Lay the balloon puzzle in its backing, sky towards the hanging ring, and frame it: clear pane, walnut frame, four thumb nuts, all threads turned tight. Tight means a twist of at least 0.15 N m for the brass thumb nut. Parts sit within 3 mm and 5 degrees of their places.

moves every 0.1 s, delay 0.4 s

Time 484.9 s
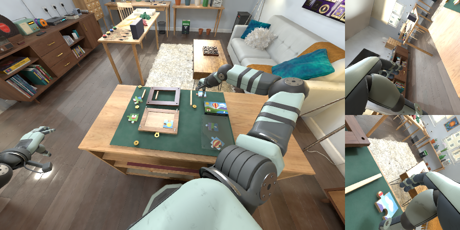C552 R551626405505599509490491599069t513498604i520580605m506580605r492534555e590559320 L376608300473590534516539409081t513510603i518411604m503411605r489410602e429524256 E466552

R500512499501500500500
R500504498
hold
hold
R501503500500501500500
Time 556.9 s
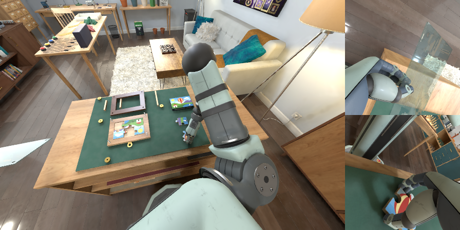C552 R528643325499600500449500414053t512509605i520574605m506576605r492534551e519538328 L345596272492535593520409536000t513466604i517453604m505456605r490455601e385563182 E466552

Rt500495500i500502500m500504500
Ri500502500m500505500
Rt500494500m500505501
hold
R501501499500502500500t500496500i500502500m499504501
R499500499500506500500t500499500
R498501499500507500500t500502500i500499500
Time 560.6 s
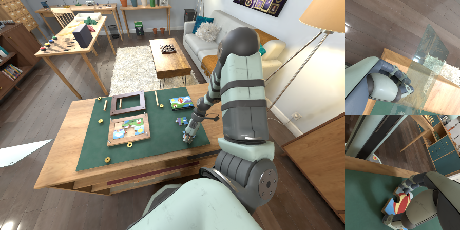C552 R527643325499600500443500418051t512508605i520572605m505572605r492535547e541530327 L345596272492535593520409536000t513466604i517453604m503457605r490455601e385563182 E466552

R487467499500506502500
R478470500499514505500
R470478501498521508500
R466488502498526510500
R465494502499528510500
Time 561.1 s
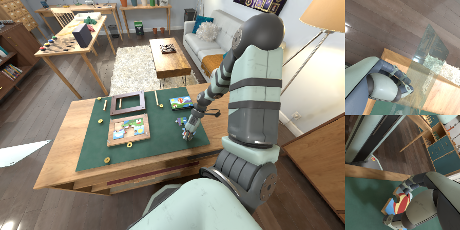C552 R525633325500600500442500419051t512507605i520571605m506571605r492535547e546523321 L345596272492535593520409536000t513465604i517452604m503456605r490455601e385563181 E466552

R464495501501529511500
R463495500502529510500
R463494500502529509500
R462496500503529507500
R461498500503530505500e480505511
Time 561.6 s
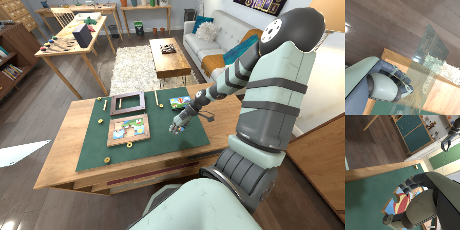C552 R506625326484599502414487451051t512507605i520571605m506571605r492535547e558520316 L345596272492535593520409536000t513465604i517452604m503456605r490455601e385563181 E466552

R461499501502529503500e463501509
R462499501502529501500e438490499
R465500500501526500500
R469500499499523500500 Lt496486494
R473501500498520499500
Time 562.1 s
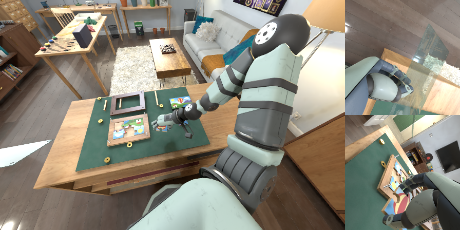C552 R485622327477596517403476503051t512507605i520571605m506571605r492535547e557523320 L345596272492535593520409536000t513465604i517452604m503456605r490455601e385563181 E466552

R475501501497520499500e431492445
R474502502496521499500e446501453
R472502503495522499500e462507469
R469503503494525499500e473513488
R465504503492528499500e479519505
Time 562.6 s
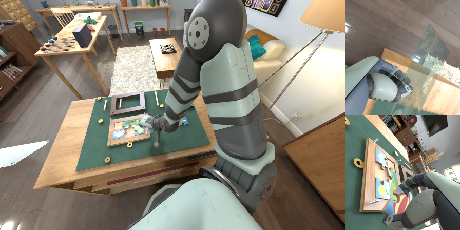C552 R468623327488596524413478544051t512507605i520571605m506571605r492535547e518514306 L345596272492535593520409536000t512465604i517452604m502456605r490455601e386563181 E466552

R463504503491529500500e482525516
R462504503491529500500e481531521
R467509503491526501500e480536520
R474515502493522502500e480538516
R484520501496514502500e483536514
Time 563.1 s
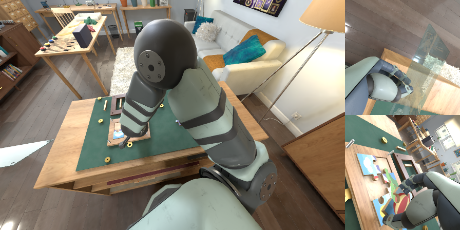C552 R450625328499599514441488580051t512507605i520571605m506571605r492535547e499519294 L346596272492535593520409536000t512465604i517452604m502456605r490455601e385563182 E466552

R495522500e490530513
R501516500e495519509
R502506500500500500500
hold
Rt502509499i500495500m499495499r499501500
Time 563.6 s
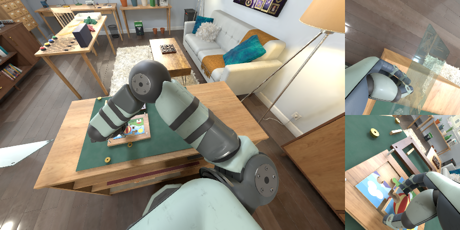C552 R436633329501600501476499597051t512507605i520571605m506571605r492535547e490537304 L346596272492535593520409536000t512465604i517452604m502456605r490455601e386563181 E466552

hold
R501501503501500499500
R502502507501501498500e497509502
R502502506501502498500e498509503
Rt499509500
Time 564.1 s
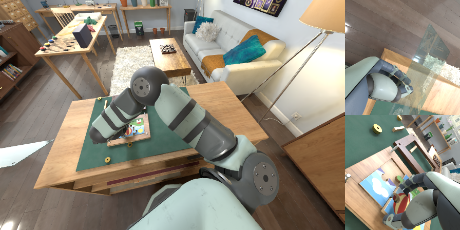C552 R436636329501600501476499597051t513507604i520571605m505571605r491536547e488542306 L346596272492535593520409536000t512465604i517452604m502456605r490455601e386563182 E466552

hold
hold
R502499500
hold
hold
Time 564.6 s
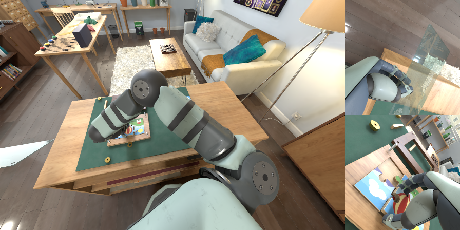C552 R436637331503600502478499597051t513507604i520571605m505571605r491536547e488544306 L346596272492535593520409536000t512465604i517452604m502456605r490455601e386563181 E466552

hold
R502500501500499501500
R503501501499498502500
R503501501499499502500
R502500500
hold
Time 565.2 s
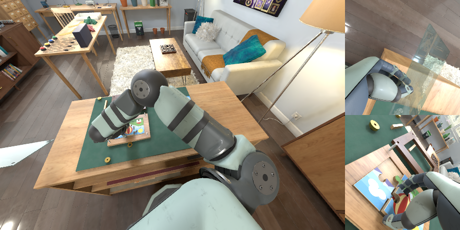C552 R436637331503600502477499597051t512507604i520571605m505571605r491536547e488544307 L346596272492535593520409536000t512465604i517452604m502456605r490455601e386563181 E466552

hold
hold
hold
R501500499
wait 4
Rt500508500i500496500m500496500
Rt500504500i500498500m500498500
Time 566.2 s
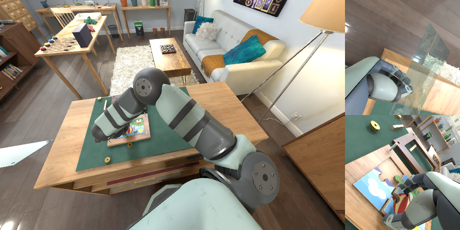C552 R436637332501600501476499597051t512507604i520571605m505571605r491536547e489544308 L346596272492535593520409536000t512465604i517452604m502456605r490455601e386563182 E466552

Rt500499500i500501500m500501500
hold
Ri500501500m500501500
Rt500499500i500501500m500501500
Rt500498500i500503500m500502500
Rt500495500i500506500m500506500r500499501
Rt500496500i500506500m500506500r500499504
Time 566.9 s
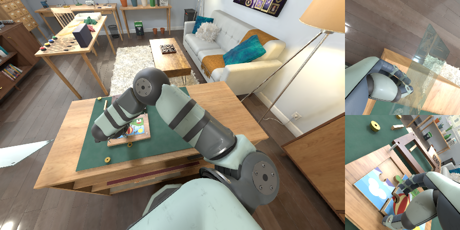C552 R436637332501600501476499597054t512505604i520572605m505572605r491536547e489544308 L346596272492535593520409536000t512465604i517452604m502456605r490455601e386563182 E466552

Rt500498500i500505500m500506500r501498505
Ri500501500r501498506
Ri500499500m501503500r500499504
Rr500500503 Lt495487494r500499500
Rm501501501r500500502
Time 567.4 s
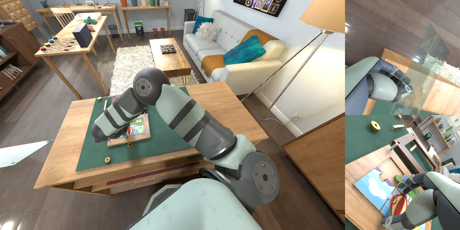C552 R436637332501600501476499597062t512502605i520577605m505576605r491535548e489544308 L346596272492535593520409536000t512465604i517452604m502456605r490455601e386563182 E466552

hold
Rm500500501
R502492500
R504481500501500501500t500499500i500501500m500501500
R517476503503500504500t500497500i500503500
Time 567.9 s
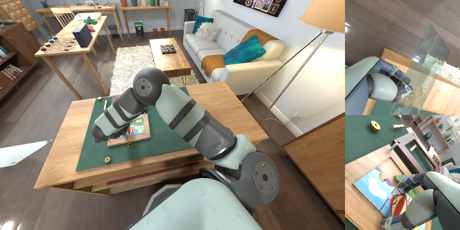C552 R436637332501600501476499597064t512501604i520578605m506579605r492534555e489544308 L346596272492535593520409536000t512465604i517452604m502456605r490455601e386563182 E466552

R534479507506500507500
R547484510509501509500
R552487511510501510500
R553490511510501509500
R553491511509501508500
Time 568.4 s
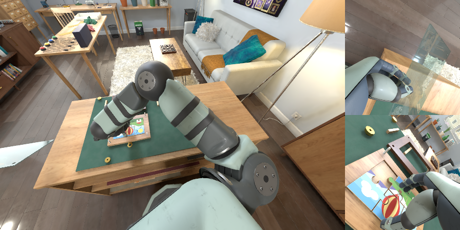C552 R439631332499600504476496597066t512500604i520578605m506580606r492534555e493538309 L346596272492535593520409536000t512465604i517452604m502456605r490454601e386563182 E466552

R552493512506501505500e525494513
R553496512503501503500
R554499513500501500500
R553500514497501498500
R552502514494501495500
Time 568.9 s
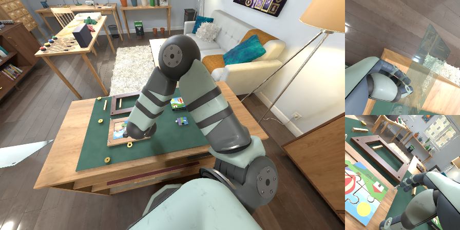C552 R465624339482596521480476595069t512498604i520580605m506580606r492534555e506529314 L345596272492535593520409536000t512465604i517452604m502456605r490454601e385563181 E466552

R552504514492501492500
R551506514490501491500e589515507
R549507513489501491500e582521499
R542511511490500492500
R532516508492500494500
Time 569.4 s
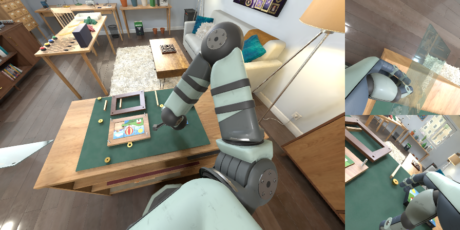C552 R493624346483597519481478596069t512498604i520580605m506580606r492534555e534527324 L345596272492535593520409536000t512465604i517452604m502456605r490454601e385563181 E466552

R519520505496500496500
R508522502
R502516500
hold
R501500499
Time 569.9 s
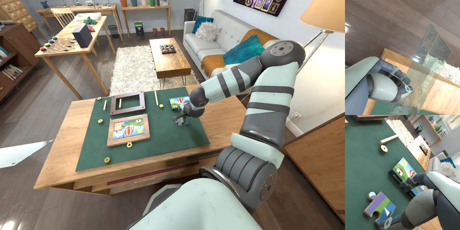C552 R516630352498600502480498598069t512498604i520580605m506580606r492534555e571537324 L345596272492535593520409536000t512465604i517452604m502456605r490454601e385563181 E466552

hold
hold
R501503501
R502508501
R502510501500501500500
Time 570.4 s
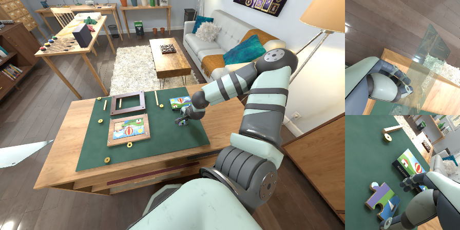C552 R518637352500600501480499598069t512498604i520580605m506580606r492534555e572541327 L345596272492535593520409536000t512465604i517452604m502456605r490454601e385563181 E466552

R501510500
R500509500
R501508500
R501505500
hold
